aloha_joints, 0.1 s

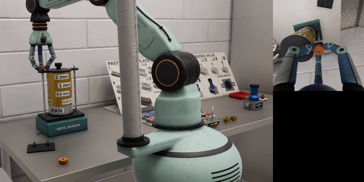R joints -20 38 60 -1 79 -27, 579 208 287, -1 0 -100, 68 73 -1, 22, tips 0 -19 145, 17 10 145, -17 9 145. Torso joints 317. Base. Camera -766 706 460, 79 -58 -20, -59 -81 0
[-0.350, 0.659, 1.039, -0.023, 1.380, -0.464, 0.16, 0.000, -0.019, 0.145, 0.017, 0.010, 0.145, -0.017, 0.009, 0.145, 0.317, 0.000, 0.000, 0.000]

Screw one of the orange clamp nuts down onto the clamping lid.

[-0.351, 0.660, 1.032, -0.022, 1.391, 0.017, 0.14, 0.000, 0.011, 0.127, -0.019, -0.010, 0.116, 0.019, -0.011, 0.116, 0.318, 0.000, 0.000, 0.000]
